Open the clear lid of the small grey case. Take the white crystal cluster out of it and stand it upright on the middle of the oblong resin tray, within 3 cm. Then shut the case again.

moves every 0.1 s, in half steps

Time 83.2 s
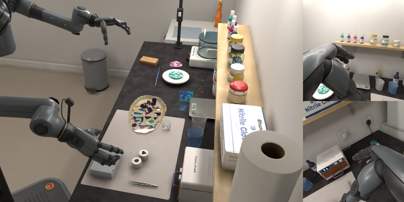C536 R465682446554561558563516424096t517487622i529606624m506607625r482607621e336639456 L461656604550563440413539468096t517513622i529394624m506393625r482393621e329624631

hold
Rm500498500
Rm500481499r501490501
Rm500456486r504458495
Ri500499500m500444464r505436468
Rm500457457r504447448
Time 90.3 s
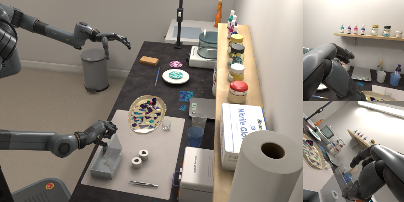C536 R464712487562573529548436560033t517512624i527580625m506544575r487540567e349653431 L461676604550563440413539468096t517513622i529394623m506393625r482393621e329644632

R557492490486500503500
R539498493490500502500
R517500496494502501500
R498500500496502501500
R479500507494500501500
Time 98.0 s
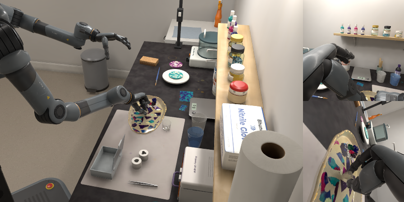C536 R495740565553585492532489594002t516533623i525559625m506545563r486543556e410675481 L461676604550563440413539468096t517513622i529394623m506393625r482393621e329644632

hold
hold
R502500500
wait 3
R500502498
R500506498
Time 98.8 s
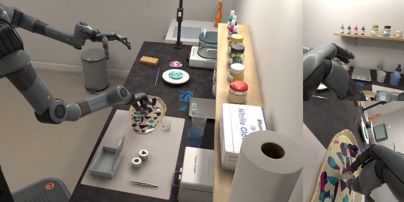C536 R495741565553585492532489594002t516533623i525559625m506545563r486543556e410675481 L461676604550563440413539468096t517513622i529394623m506393625r482393621e329644632

R498510500e508496498
R499510502e514496497
R500510500e508498500
R500508500e501500504
R500508500e499500506
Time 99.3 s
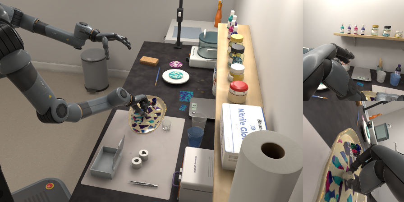C536 R495743565553585492532489594002t516533623i525559625m506545563r486543556e411675481 L461676604550563440413538468096t517513622i529394623m506393625r482393621e329644632

R500510500e498500509
R500500500
R500498498
hold
R500500500
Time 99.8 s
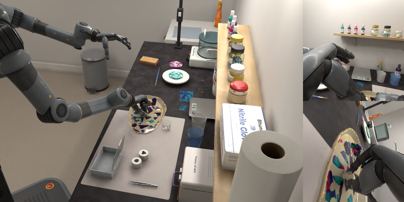C536 R495743565553585492532489594003t516533623i525559624m506545563r486543556e411675481 L461676604550563440413538468096t517513622i529394623m506393625r482393621e329644631

hold
hold
Rt503507499i500493498
Rt501502500i500498500
Rt500499500i500501500
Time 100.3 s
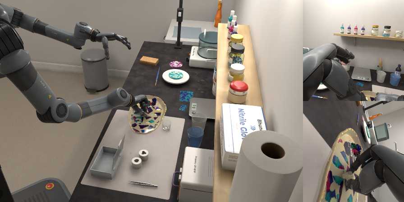C536 R495743565553585492532489594004t516532624i525559625m506545563r486543556e411675481 L461676604550563440413539468096t517513622i529394623m506393625r482393621e329644631

Rt500499500i500501500
Rt500498499i500502499
Rt500498500i500502500
Rt500493500i501507500m500499503r500499502
Rt501492500i501509500m500500506r500499505
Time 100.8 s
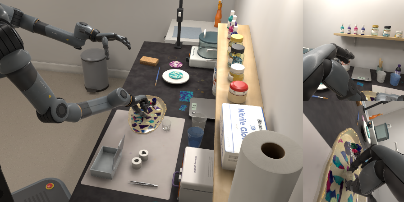C536 R495744565553585492532489594009t516529623i525563625m506545563r486543556e411675481 L461676604550563440413539468096t517513622i529394623m506393625r482393621e329644631

Ri501508500m500500506r500499505
Rt501496500m500500506r500499505
Rt500497500m500500505r500499505
Rm500499505r500499505
Rr500499504
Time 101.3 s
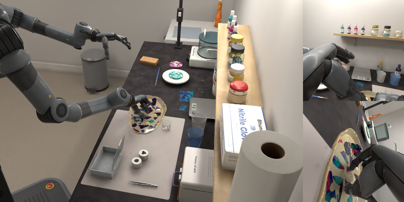C536 R495743565553585492532489594019t516522623i526571625m506544573r487541565e411675481 L461676604550563440413539468096t517513622i529394623m506393625r482393621e329644631

Rt501498501
Rm500500501
hold
hold
hold
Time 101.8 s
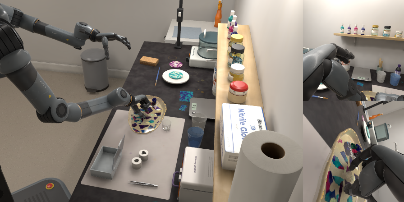C536 R495743565553585492532489594019t517521624i526571625m506544575r487540567e411675481 L461676604550563440413539468096t517513622i529394623m506393625r482393621e329644631

Rt501499500
hold
hold
hold
hold
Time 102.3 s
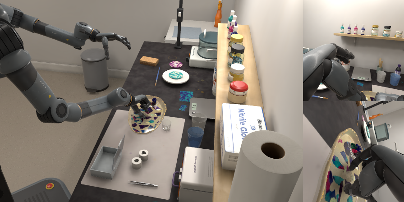C536 R495743565553585492532489594019t517522624i526571625m506544575r487540567e411675481 L461676604550563440413539468096t517513622i529394623m506393625r482393621e329644631

hold
hold
hold
hold
hold
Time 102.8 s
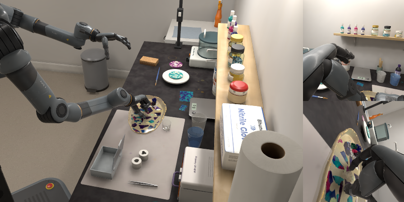C536 R495743565553585492532489594019t517522624i526571625m506544575r487540567e411675481 L461676604550563440413539468096t517513622i529394623m506393625r482393621e329644631

Rt501499500
hold
hold
R500482500t501497500i500501500
R500462500t501495500i500503500
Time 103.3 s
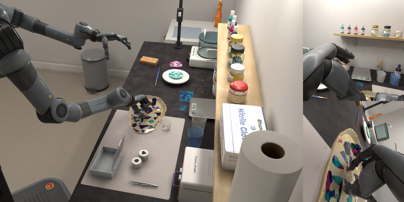C536 R495742565552585492532489594020t517521624i526571625m506544575r487540567e412674480 L461676604550563440413539468096t517513622i529394623m506393625r482393621e329644631

R499446494t500496500i500504500
R493440481502504501500
R487444454509512504500t499499500i500502500
R481450429516518506500t499499500i500502500
R478458411520520507500
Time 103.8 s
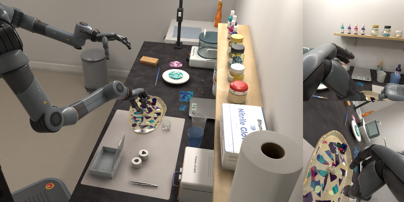C536 R492727556549587494540483590026t517517624i526575625m506544575r487540567e408675466 L461676604550563440413538468096t517513622i529394623m506393625r482393621e329644631

R478462407520522507500t500498500i500502500
R476464407520524506500
R476466407520524506500t500498500i500502500
R475466405520524507500i500501500
R475464405520524507500i500501500
